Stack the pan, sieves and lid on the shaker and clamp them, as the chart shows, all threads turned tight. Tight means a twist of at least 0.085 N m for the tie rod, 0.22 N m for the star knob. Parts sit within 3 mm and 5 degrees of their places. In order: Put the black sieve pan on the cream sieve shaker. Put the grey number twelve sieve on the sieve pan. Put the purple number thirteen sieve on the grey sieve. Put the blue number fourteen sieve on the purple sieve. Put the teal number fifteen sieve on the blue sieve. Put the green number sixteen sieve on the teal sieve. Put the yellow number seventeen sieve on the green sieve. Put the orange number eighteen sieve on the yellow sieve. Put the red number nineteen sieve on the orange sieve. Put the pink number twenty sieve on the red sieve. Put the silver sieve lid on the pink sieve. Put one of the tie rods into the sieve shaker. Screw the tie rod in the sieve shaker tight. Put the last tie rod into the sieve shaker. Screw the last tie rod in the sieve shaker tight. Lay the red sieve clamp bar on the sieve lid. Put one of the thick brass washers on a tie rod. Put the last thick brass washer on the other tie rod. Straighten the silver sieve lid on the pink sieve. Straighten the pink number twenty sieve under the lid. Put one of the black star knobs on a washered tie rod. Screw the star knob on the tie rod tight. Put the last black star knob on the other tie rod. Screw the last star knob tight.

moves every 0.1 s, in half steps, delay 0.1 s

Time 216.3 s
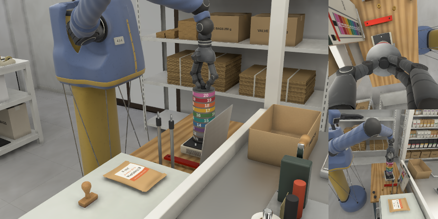C521 R539610628500600500435500576018t500479673i515521676m485519675e446489584

R496458500500498500500t500498502i500501501m500504502
R486448488500486500500t500493503i500504502m500507503
R474452472500472500500t500493503i500505502m500508503e458474496
R458470450500456500500e442480488
R446492434500442500500i500502500m500502500e434494478
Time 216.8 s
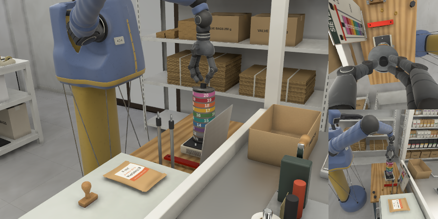C521 R536601624500600500427500568027t500475676i515524678m485523678e439484584

R440502424500434500500e428502472
R438504420500432500500e428504474
R438504422500430502500e428502478
R438502424498430502500
R436502424498430500500
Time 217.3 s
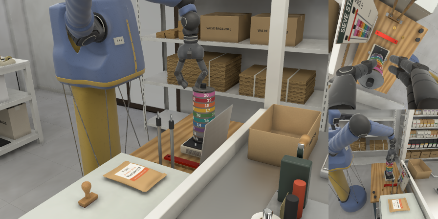C521 R521601603500600501401500514031t500473677i515526678m485525678e419482578

R436504424500430500500e428508482
R436506422500430502500e434506486
R438504422498430500500e438510488
R438504422498430500500e436510490
R438502424498432500500e440514490
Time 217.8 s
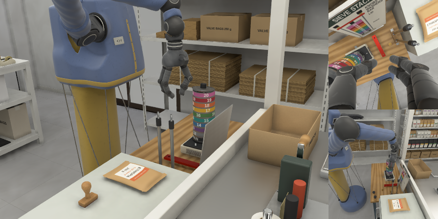C521 R503603581501600501413501451031t500473677i515526678m485525678e399484574

R440504426498434502500e440538478
R444506432500438502500e446544478
R458508448500452502500e462526488
R472506466498468500500e480512496
R488502488498484500500
